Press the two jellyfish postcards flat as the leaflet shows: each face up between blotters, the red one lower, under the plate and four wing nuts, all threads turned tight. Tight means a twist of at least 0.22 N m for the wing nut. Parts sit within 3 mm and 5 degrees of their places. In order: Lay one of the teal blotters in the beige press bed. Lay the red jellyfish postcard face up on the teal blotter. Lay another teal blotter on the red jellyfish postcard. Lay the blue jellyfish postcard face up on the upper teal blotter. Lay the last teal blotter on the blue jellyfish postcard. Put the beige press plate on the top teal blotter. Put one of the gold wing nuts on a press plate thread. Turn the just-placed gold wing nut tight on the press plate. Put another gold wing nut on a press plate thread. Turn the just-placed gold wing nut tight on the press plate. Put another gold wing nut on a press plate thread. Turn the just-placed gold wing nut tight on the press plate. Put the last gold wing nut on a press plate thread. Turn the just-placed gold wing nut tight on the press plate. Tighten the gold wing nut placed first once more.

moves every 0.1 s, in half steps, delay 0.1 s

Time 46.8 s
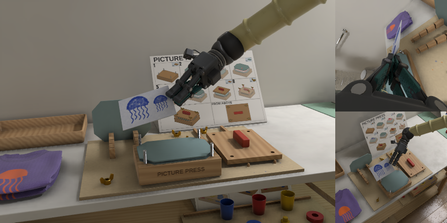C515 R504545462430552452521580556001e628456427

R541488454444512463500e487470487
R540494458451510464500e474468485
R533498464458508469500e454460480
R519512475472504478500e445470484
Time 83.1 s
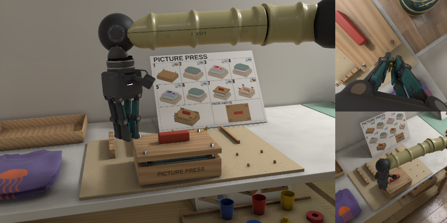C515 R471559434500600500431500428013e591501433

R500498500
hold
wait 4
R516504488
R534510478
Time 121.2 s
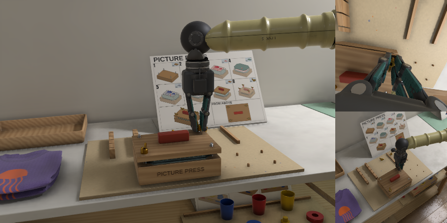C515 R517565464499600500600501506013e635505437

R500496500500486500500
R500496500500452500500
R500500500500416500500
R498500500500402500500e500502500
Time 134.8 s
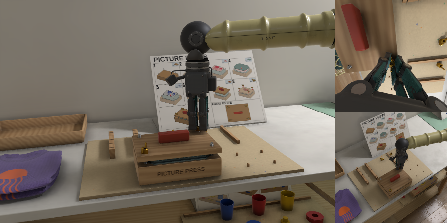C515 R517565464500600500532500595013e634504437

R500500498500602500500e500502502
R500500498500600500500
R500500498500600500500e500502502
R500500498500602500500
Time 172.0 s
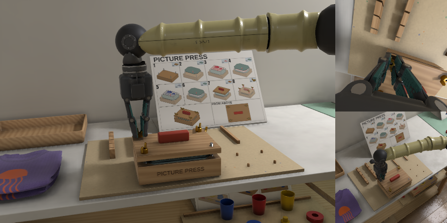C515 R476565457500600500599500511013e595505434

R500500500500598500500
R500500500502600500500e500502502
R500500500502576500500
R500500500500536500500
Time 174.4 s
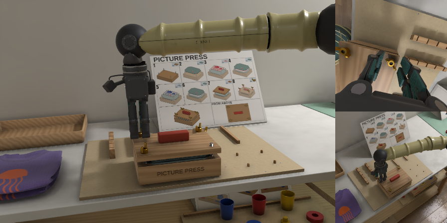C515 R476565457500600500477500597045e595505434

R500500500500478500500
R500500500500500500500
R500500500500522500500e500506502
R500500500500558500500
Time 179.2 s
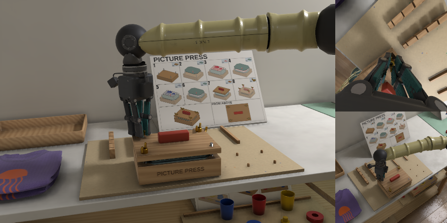C515 R476565457500600500575500566013e595505434

R500500498502600500500
R500500500500600500500e500504502
R500500500500600500500
R500500500500600500500
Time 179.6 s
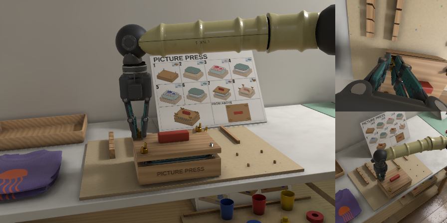C515 R476565457500600500600500494013e595505434

R500500500502600500500e500502502
R500500500502580500500
R500500500500540500500
hold
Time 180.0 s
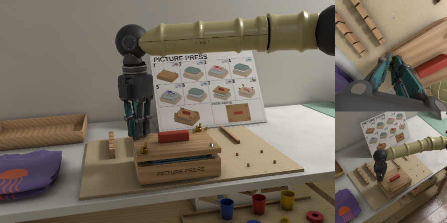C515 R476565457500600501577500436013e595505434

hold
R500500500500496500532
R500500500500486500500
R500500500500452500500
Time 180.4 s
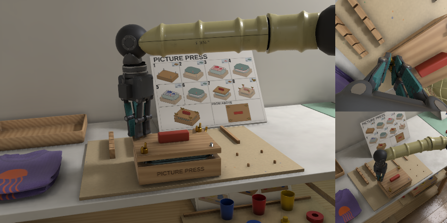C515 R476565457500600500577500436019e595505434

R500500498500418500500
R500500498500404500500
R500500500500402500500e500504502
R500500500500402500500
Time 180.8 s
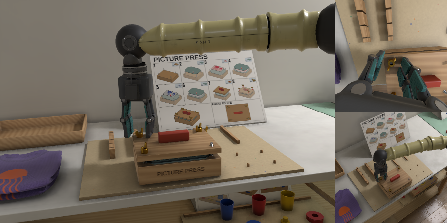C515 R476565457500600501600500492045e595505434

R500500500498402500500
R500498500500402500500
R500500498500400500500e498502500
R500500498500402500500
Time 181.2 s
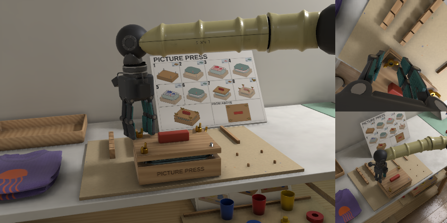C515 R476565457500600501578500563045e595505434

R500500500500402500500
R500498500500402500500
R500500500500402500500
R500500500500402498500e498506500
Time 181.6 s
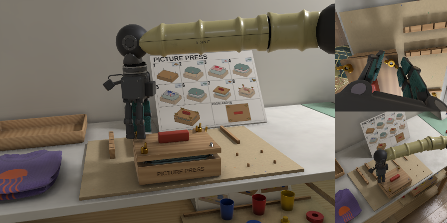C515 R476565457500600501513499599045e595505434

R500500500500412498460
R500500500500444500460
R500498500500478500460
R500500500500500500490
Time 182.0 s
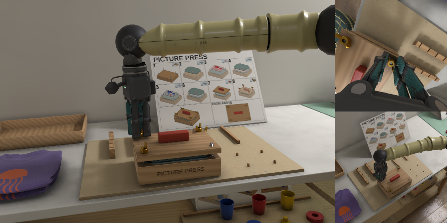C515 R476565457500600501461499592017e595505434

R500500498500522500493
R500500498500558500494
R500500500500588500485e500502502
R500500498500602500500
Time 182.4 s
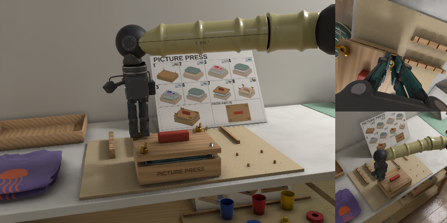C515 R476565457500600500489500599013e595505434

R500500498500602500500
R500500498500600500500e500502502
R500500498502600500500
R500500498502602500500
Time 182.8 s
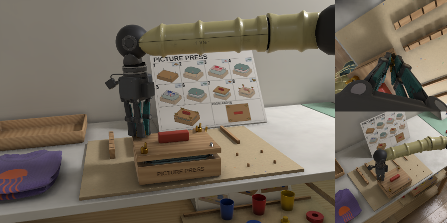C515 R476565457500600500562500579012e595505434

R500500498500602500500e500504502
R500500498500602500500
R500500500500600500500
R500500498502602500500e500502502
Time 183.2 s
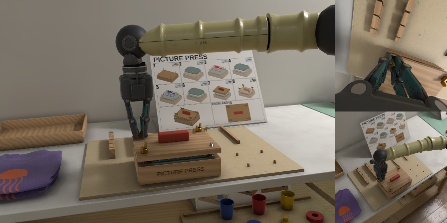C515 R476565457500600500599500512012e595505434

R500500498502602500500
R500500498500592500500
R500500498500576500500
R500500498500550500500
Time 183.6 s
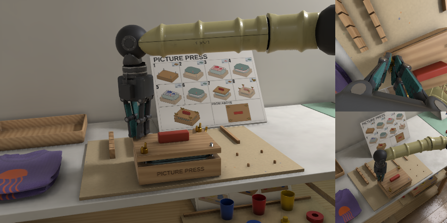C515 R476565457500600500583500445012e595505434

R500500498500524500500
hold
hold
R500500498500502500510
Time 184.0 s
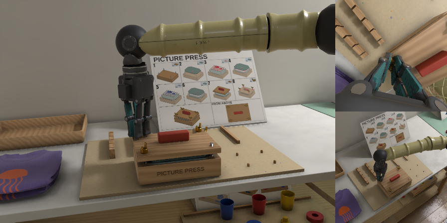C515 R476565457500600500574500433012e595505434

R500500498500502500508
hold
hold
R500492502
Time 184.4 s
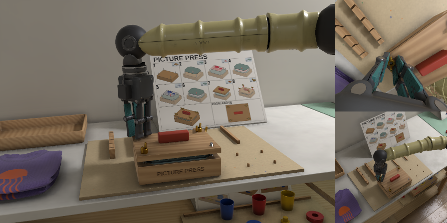C515 R476565456500600500573500432020e595505434

R500470500e500490500
R505450505e506480501
R528454531e522480505
R551470560e538486506
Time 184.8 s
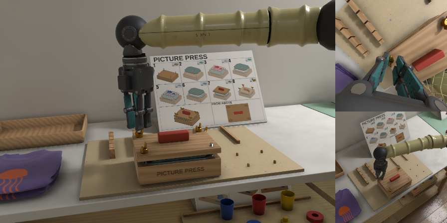C515 R477558458500600500573500432020e595502434

R570502580500502500500e549502509
R577524587
R579528593500502500500
R578532589500504500500
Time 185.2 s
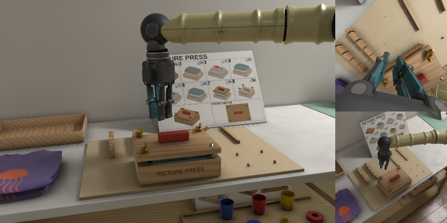C515 R493559476500600500573500431020e605502436

R579532593
R579530593502504500500
R578530591502504500500
R578530589502504500500
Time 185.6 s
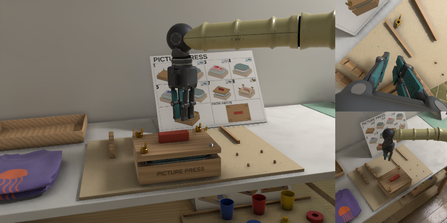C515 R510566497500600500570500429020e614505437

R575530583502504500500e517522502
R564530574
R537536545502502500500
R514536517
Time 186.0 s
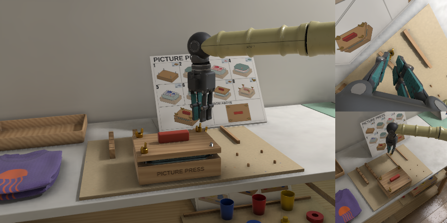C515 R525573514500600500569500427020e618510437

R500524502
hold
hold
hold
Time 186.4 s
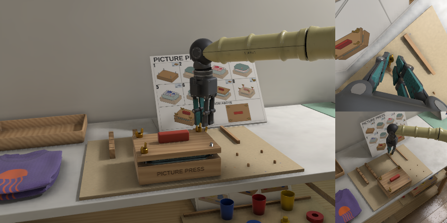C515 R526578515500600501568500427020e618512437

hold
R500502498
R500510498498496500500
R498518498498494500500
R496522499500496500500
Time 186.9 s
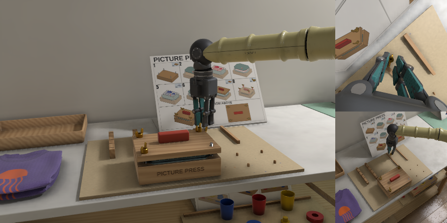C515 R526579515500600500569500428020e618512437

R498518498
R500510500
hold
hold
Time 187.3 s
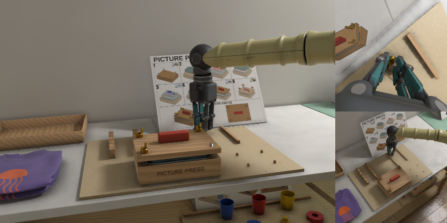C515 R526582515500600500571500429020e617514437

R500500498500500500480
R500500498
hold
hold
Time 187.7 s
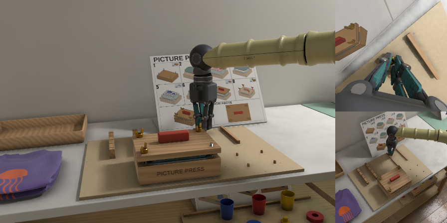C515 R526583515500600500571500429003e617514437

hold
hold
R500476498500498500500
R499452496500494500500
R497438486500472500500
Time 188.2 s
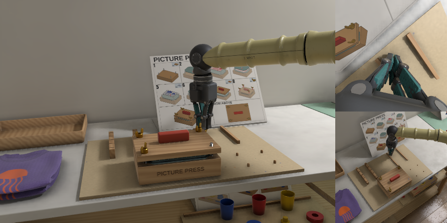C515 R526581515500600500571500430003e617513437

R494438473500448500500
R493434461498428500500
R492430455498416500500
R491428451498408500500e524468499
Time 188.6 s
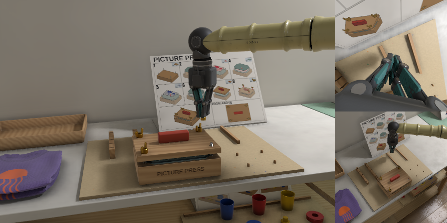C515 R525567509500600500591500459003e622506438

R488430449498406500500e522474497
R488436449498406500500e518474498
R488440449498404500500e512474499
R490448449498404500500e510478500
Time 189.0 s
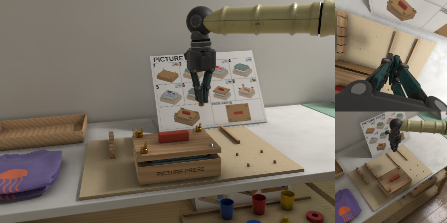C515 R522552498499600501596500529003e627499437

R490458449500406500500e510484500
R490460449500406500500
R490462447498404500500
R488470449498406498500
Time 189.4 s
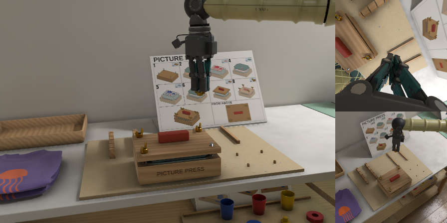C515 R521542487499600501551500586003e630495437

R489480451500406498500e504498499
R490492449498404500500
R490502449498406500500
R490508449498404500500
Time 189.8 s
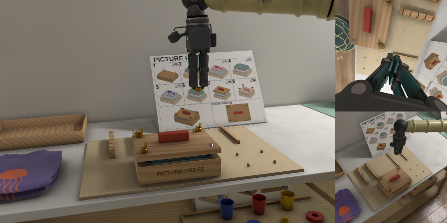C515 R518537476500600500481500598003e632493437

R488512449500404500500e502514502
R488516449500406500500e502518502
R490522449498404500500e502520502
R490528449498406500500e502522502
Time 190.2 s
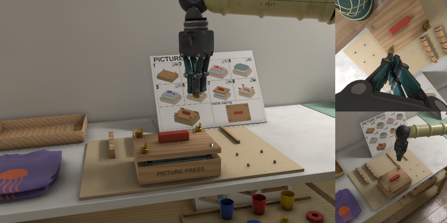C515 R516540464500600501420499560003e633496437

R488536449500406500500e502524502
R489540451500408500500e498524500
R491542451498408500500e496522501
R492540455498416500500e496522501
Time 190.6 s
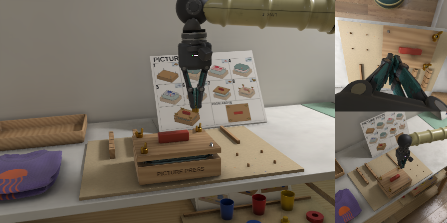C515 R514547453500600501400500492003e633500437

R493532463500430500500e496516501
R495530468500444500500e496520501
R495520477500458500500e496516501
R497510488500476500500e498508500
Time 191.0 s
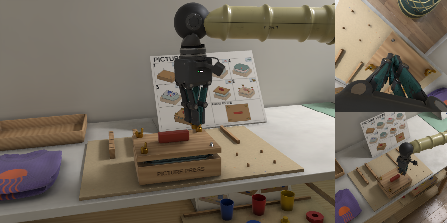C515 R513555445500600500420500441003e633505437

R499504496
hold
hold
R516502488
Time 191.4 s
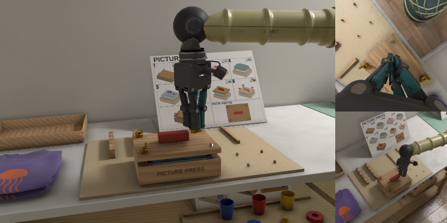C515 R512557443500600500426500432003e633506437

R531506474
R542508470
R540508470498500498500
R526512480
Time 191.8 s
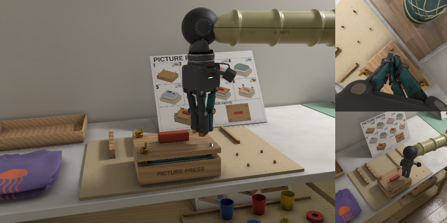C515 R518558439499600501426500432003e639506437

R512516489
R503514497
R502508500
R500506500
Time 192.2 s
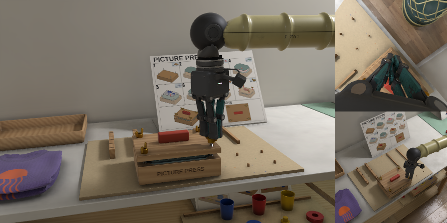C515 R522561436500600500426500432003e642508436

R500506498
hold
hold
R500504500
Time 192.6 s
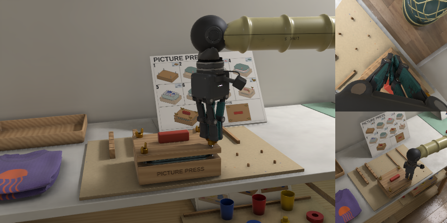C515 R522562436500600500426500432003e643508436

R500506500
hold
hold
R500506500500544500500e502512500
R500506500500588500500
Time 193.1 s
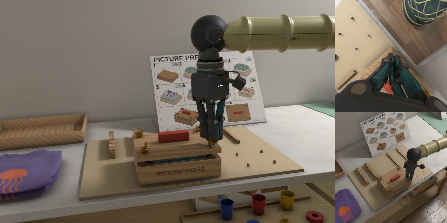C515 R522562436500600500423500436003e642508436

R500506500500600500500e502506500
R500506498500602500500
R500506498500604498500e500506500
R498506498500602498500
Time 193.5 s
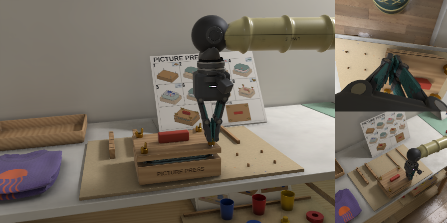C515 R522562436500600500400500507003e643509436

R498506498502604498500e498506500
R498506498502602500500
R498506498502604500500
R498506498502604500500e500502500
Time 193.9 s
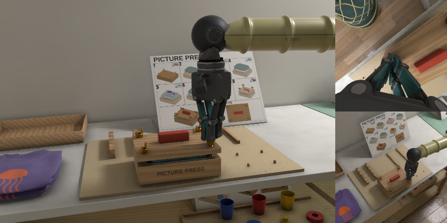C515 R523562436500600499434500575003e643509436

R498506498502602498500e498508500
R496506501500602498500
R496506501500602498500e498502500
R496504501502604498500e496504501
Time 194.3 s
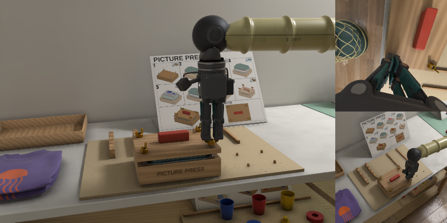C515 R523562436499600499506501600003e643510436

R496502501502604498500
R496500501500604498500e494504499
R496498501500604498500
R496496501500602498500e496496501
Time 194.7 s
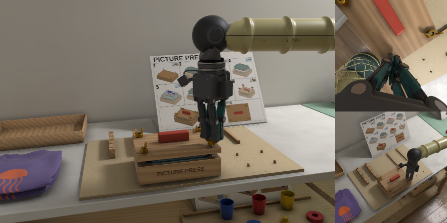C515 R522562436499600500575501566003e643510436

R497494503500574498500
R497494503500534500500
hold
hold
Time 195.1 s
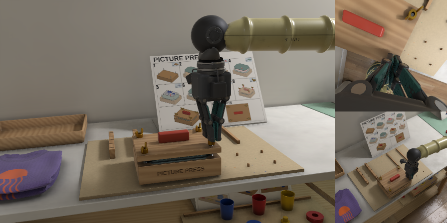C515 R522562436500600500596500528003e643509436

R500500500500500500500
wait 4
R498496500500496500539
R496494501498486500500
R498496500498452500500
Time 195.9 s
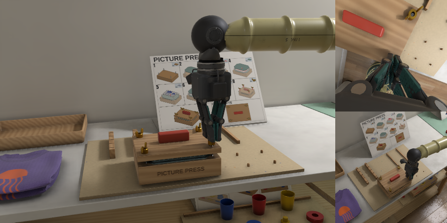C515 R522562436500600500596500529006e643509436

R500502500500416500500e500500500
R500504500500402500500
R500504498500400500500e500504500
R500504498500398502500
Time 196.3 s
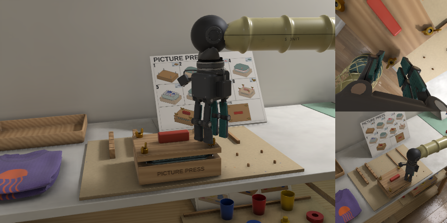C515 R522562436500600500567500575045e643509436

R500504500498398500500e500504500
R500502500498398500500
R498504498500398500500e500506500
R500504500500400502500
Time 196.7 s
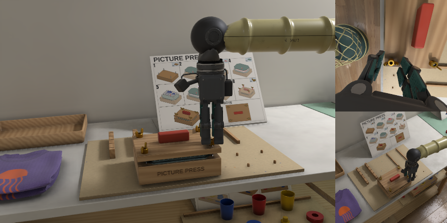C515 R522563436500600499495501600045e643509436

R500504500498400500500
R500504500500398500500e500504500
R500504498500404500466
R500502498500436500500
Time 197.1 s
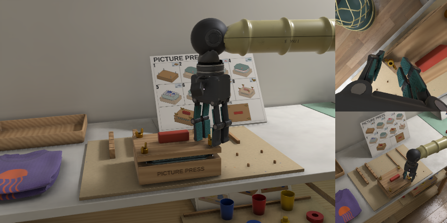C515 R522564436500600500426500568045e643510436

R500500500500472500500
R500500500500496500500
R498500500500516500500
R498500500500552500500e500506500
